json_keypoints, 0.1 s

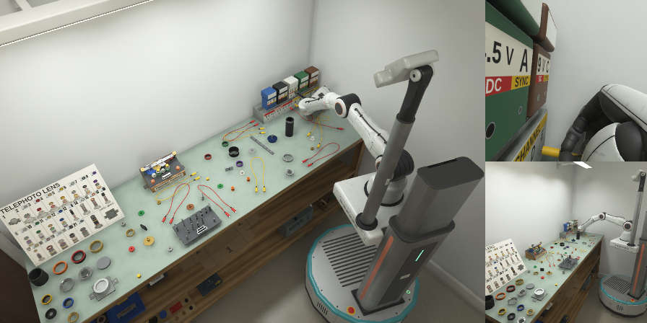R 945 -101 840, 64 -30 -70, 13 -86 49, 0, tips 23 55 154, 26 76 157, 9 63 99, -14 58 88, -31 57 80. Base. Camera -672 787 2110, 68 -14 -72, -26 -96 -7
{"arm": {"points": [867.8, -64.6, 924.2, 943.5, -92.5, 834.8, 946.2, -109.6, 844.6], "thumb": [23.5, 55.0, 153.8], "index": [26.3, 75.6, 156.8], "middle": [9.3, 62.5, 99.3], "ring": [-13.8, 58.1, 88.1], "little": [-30.5, 56.6, 79.8]}, "base": [0.0, 0.0, 0.000]}

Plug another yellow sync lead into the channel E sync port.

{"arm": {"points": [871.8, -60.7, 925.0, 947.6, -88.3, 835.6, 950.4, -105.9, 845.8], "thumb": [25.5, 62.0, 150.8], "index": [28.3, 67.5, 152.8], "middle": [9.3, 62.5, 98.3], "ring": [-13.8, 58.1, 87.1], "little": [-30.4, 56.5, 79.3]}, "base": [0.2, 0.1, 0.000]}
